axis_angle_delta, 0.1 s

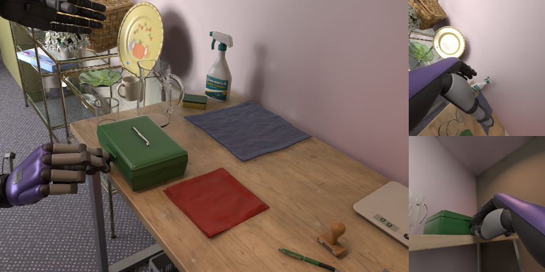R 770 51 29, 99 4 -15, 15 -46 87, 0, tips 27 73 217, 41 96 220, 11 87 216, -18 76 98, -39 73 89. L 757 434 357, 88 -46 -11, -43 -88 21, 168, tips 26 18 216, 37 -182 218, 7 -183 219, -22 -184 213, -49 -181 180. Camera 777 -761 610, 28 81 -51, 96 -28 8

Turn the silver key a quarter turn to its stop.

right position: -0.2 0.0 0.2; rotation: -0.95 -0.12 0.28 8.8; thumb: 0.1 2.2 -0.8; index: -0.4 -1.7 -0.7; middle: 0.0 -0.5 -0.2; ring: 0.0 0.0 -0.1; little: 0.1 -0.1 0.0
left position: 0.0 0.0 0.0; rotation: 0.07 0.21 0.98 0.1
